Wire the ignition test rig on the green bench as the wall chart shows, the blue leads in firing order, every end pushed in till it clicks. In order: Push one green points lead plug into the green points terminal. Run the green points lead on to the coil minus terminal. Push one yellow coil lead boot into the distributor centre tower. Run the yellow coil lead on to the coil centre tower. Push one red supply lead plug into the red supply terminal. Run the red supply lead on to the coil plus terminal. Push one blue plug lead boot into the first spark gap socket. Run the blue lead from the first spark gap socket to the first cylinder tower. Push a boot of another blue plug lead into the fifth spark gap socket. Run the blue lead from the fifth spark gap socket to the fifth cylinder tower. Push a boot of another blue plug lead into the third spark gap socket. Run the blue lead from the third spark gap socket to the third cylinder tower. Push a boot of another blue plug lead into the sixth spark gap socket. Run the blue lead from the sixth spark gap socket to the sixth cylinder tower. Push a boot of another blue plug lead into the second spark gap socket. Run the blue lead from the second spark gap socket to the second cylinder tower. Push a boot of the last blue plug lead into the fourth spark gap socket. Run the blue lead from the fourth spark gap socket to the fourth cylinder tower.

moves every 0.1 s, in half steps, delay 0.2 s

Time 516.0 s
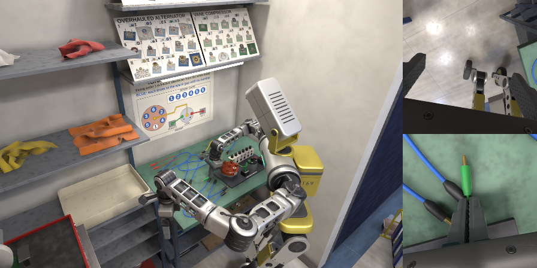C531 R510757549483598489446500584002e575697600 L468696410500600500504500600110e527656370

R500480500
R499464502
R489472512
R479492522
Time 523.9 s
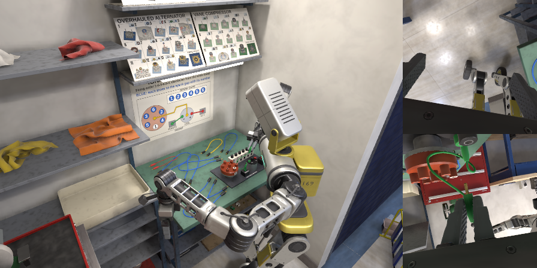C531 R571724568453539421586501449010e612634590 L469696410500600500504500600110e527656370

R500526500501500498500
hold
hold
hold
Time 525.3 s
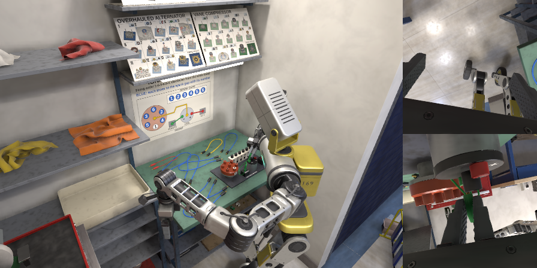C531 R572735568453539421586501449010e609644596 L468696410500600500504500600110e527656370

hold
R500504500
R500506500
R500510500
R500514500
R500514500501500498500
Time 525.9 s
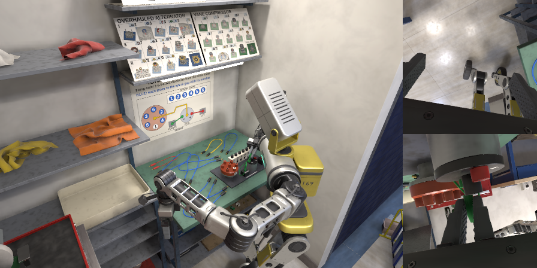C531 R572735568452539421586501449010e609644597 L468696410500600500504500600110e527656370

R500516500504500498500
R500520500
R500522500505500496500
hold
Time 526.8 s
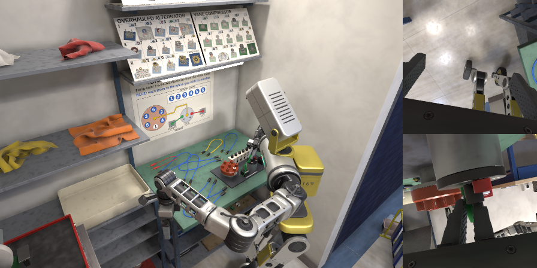C531 R572738568452539421586501448010e608646598 L469697410500600500504500600110e527656370

R501504498
hold
hold
hold
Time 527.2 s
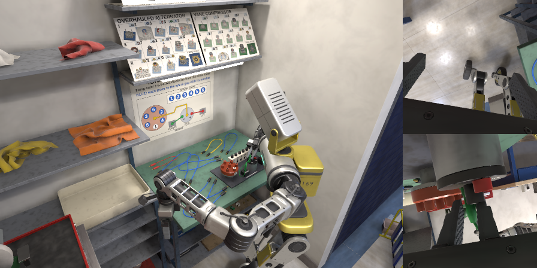C531 R571738568452540422586501448017e608646597 L468696410500600500504500600110e527656370

R511490518 L508498513508500493500
R521476535501500498500 L514494528516500485500
R527464547 L524488545523502475500
R530460550502498501500 L530484560530502470500
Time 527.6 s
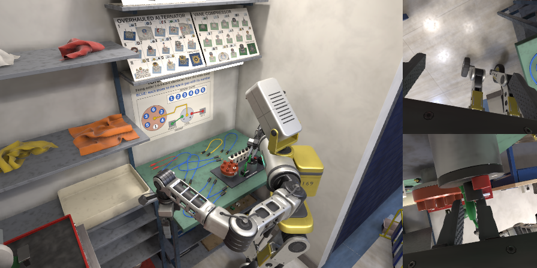C531 R573736571453541422586501448017e609645597 L470696412504600504504496600110e526656370

R526460549505492506500e515482486 L536482569535502466500
R517464545512484514515 L540478577537500463500
R501472536521476525500 L541476580537500463500
R488482526526470532500 L542476581537502463500
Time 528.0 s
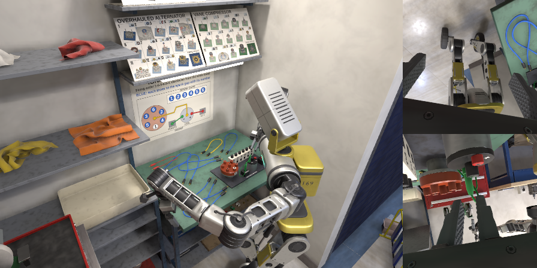C531 R579728581455542422588505452017e611640594 L476692425526593526501473596110e523658374

R477490521529466534500 L542474581539502461500
R471494519531464535500 L541472583539502461500e487526518
R469498519530464537500 L541470583537500463500
R467502521528466536500 L542468581537500463500
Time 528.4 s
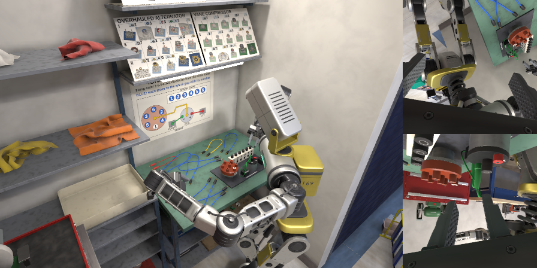C531 R576724587462549421591533477032e614639592 L486687443550571549491448585110e519663379

R465504521528466536500 L539468579537502463500
R461504523530466537500 L535470573535502466500
R461504526529466539500 L530474564531500471500
R461506526527466537500 L526478552526500475500e497532510
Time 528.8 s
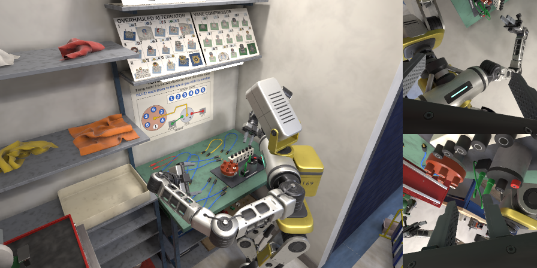C531 R568724591469556424580559510032e615641593 L494680460566540564475432569110e516670383

R460508527527466537500 L519484539520500480500e497524510
R459508529527466537500 L513490527515500486500e497516508
R456508529527466537500 L508494513508500493500
R457508531526468539500 L502498504502500497500
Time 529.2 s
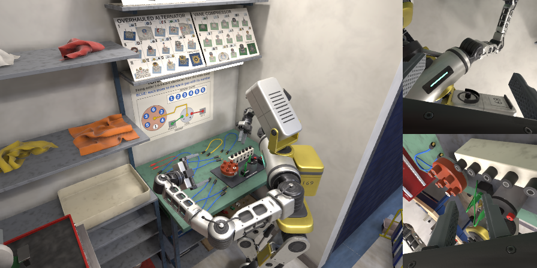C531 R560726597471563428554573542032e615645595 L499675470571516569463426556110e514677386

R456508532526468539500
R456510532526466539500
R455510534524466538500
R455512534524466538500
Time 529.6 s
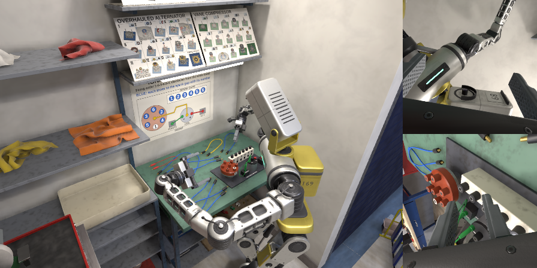C531 R552727603470568433524573564032e613652597 L500675472571513569461426554110e514678386

R453512533524466538500
R453512533524468538500
R453512533524468538500
R453512533523466539500
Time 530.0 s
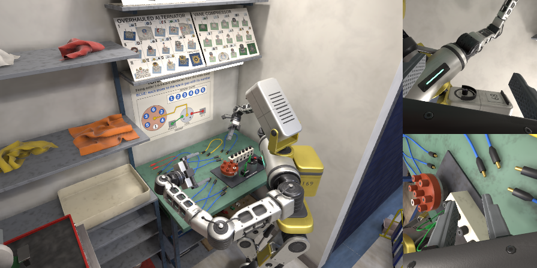C531 R540730611466571438481559578032e608658601 L500675472571513569461426554110e514678386

R453512533521466538500
R453514530523466537500
R452518524523468537500
R453520520520468537500
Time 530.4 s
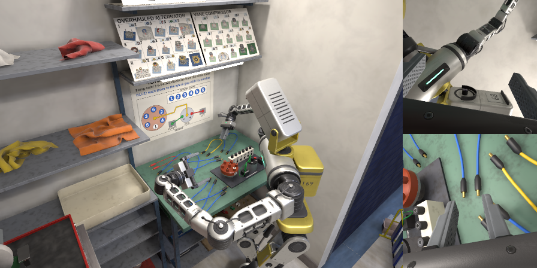C531 R531732618461571441447535577032e600664604 L500675472571513569461426554110e514678386

R457524515518472533500
R459528505515476526500
R466532492511482518500
R473534485507490510500
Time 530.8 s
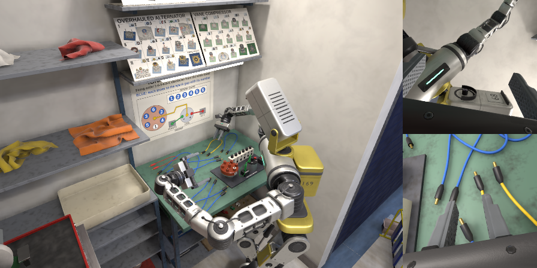C531 R521737622456568442425508566032e591670605 L500675472571513569461426554110e514678386

R487522490504496505500
hold
R500500500
hold
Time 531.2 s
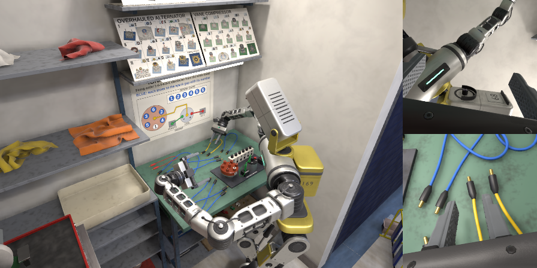C531 R516742620455568441420500561032e585672606 L500675472571513569461426554110e514678386

R497504498500500500496
R486526482500498500500
R475548467500496500500
R470558460500492500500
R471554461500492500500
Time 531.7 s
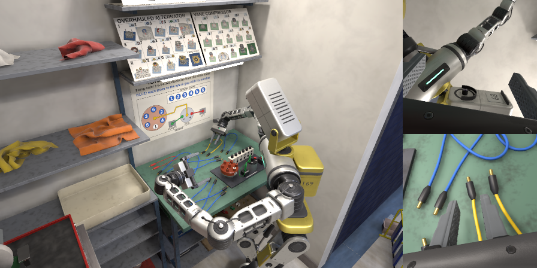C531 R516743620455568442421500561028e584673606 L500675471571513569461426554110e514678386

R478544469
R484532478
R490520487
R493512492
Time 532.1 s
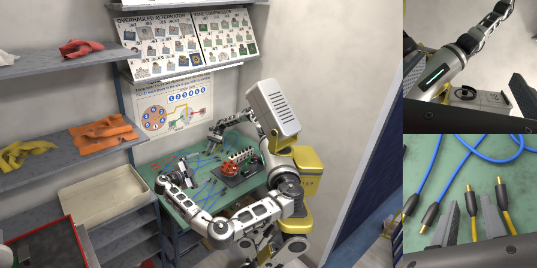C531 R509755611458568439418500557028e576678605 L500675472571513569461426554110e514678386

hold
hold
hold
R500500500500498500472
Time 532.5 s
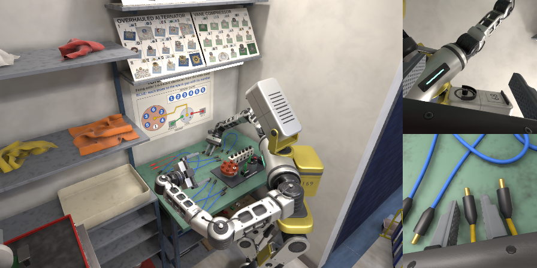C531 R507759609458568439418500557028e575679605 L500675472571513569461426554110e514678386

hold
hold
hold
hold
hold
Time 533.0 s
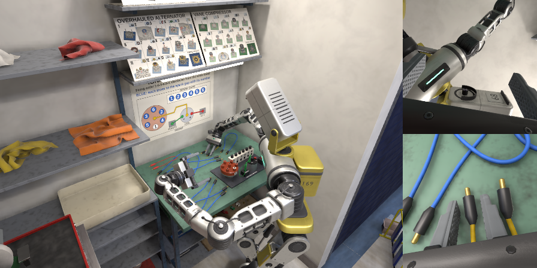C531 R507759609459568439417500556028e575679605 L500675471571513569461426554110e514678386

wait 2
R498476496
R494450491500502500500
R497432490498506496500
R504428488497512490500
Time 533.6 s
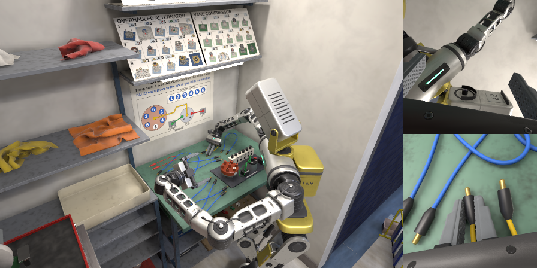C531 R507757608459568439417500556013e576678605 L500675472571513569461426554110e514678386

R517432487496522482500
R530438487495532474500
R537448487494536468500e571478495
R538454486492536467500
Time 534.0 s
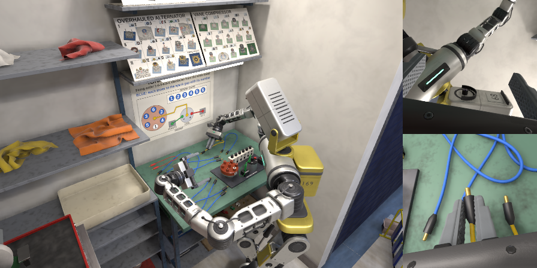C531 R508742606458570442423507564013e587671606 L500675472571513569461426554110e514678386

R539462481493536465500
R540466480495536464500
R539466477496536462500
R539468474496536462500
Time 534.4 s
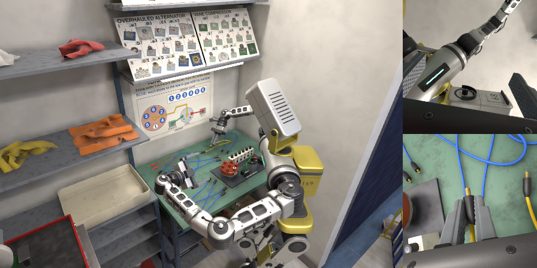C531 R516732603461577450447526581013e601666604 L500675472571513569461426554110e514678386

R537470470497536460500
R537472467497536460500
R536472462498534459500
R535472459498534456500
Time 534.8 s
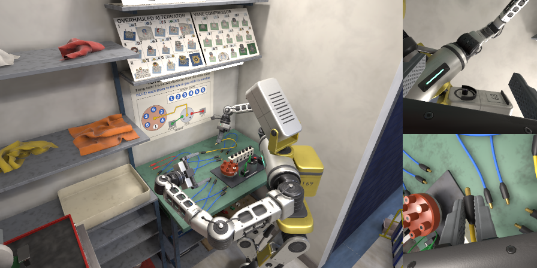C531 R525725597472586457479538590013e608660601 L500675472571513569461426554110e514678386

R533474455498532456500
R531476451499532454500
R529476447497530453500e477502508
R526478442497528453500
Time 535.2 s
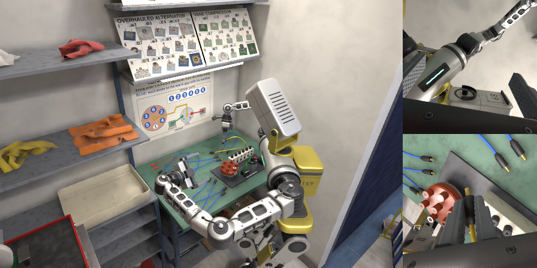C531 R532719588489592461515540590013e608655600 L500675472571513569461426554110e514678386

R521480438498528452500
R519484434498526452500
R514488431497524450500
R508494429497522450500
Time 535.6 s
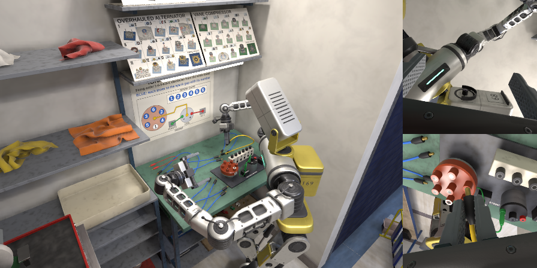C531 R538715576513591460546530583013e602656602 L500675472571513569461426554110e514678386

R502508430497518453500
R498524432498514456500
R497544450498510469500
R496560472499508482500
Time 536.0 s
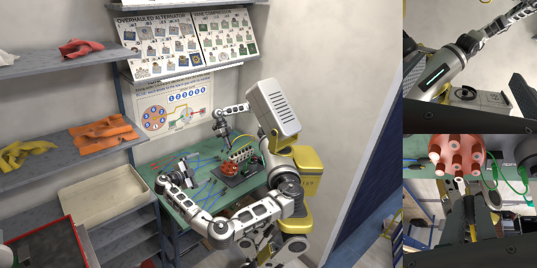C531 R540714561537581455566511574014e589665605 L500675472571513569461426554110e514678386

R498558489
R500548497
R500528500
hold
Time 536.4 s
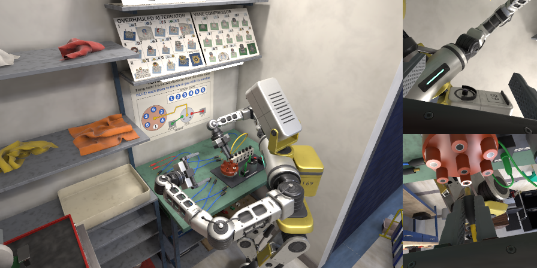C531 R539725554548573451571500570014e580673606 L500675472571513569461426554110e514678386

hold
hold
hold
R500502500
R500506500
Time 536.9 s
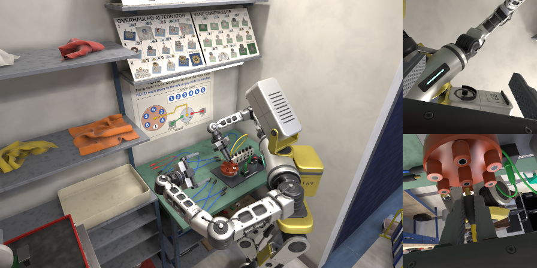C531 R539728554547574451571501570014e580674605 L500675471571513569461426554110e514678386

R500508500
R500510500
R500512500
R500512500
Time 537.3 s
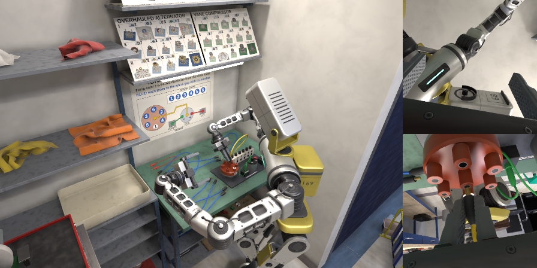C531 R539730554547574451571501570014e579674605 L500675472571513569461426554110e514678386

R500512500
R500514500
R500516500502500501500
R500516500503500502500
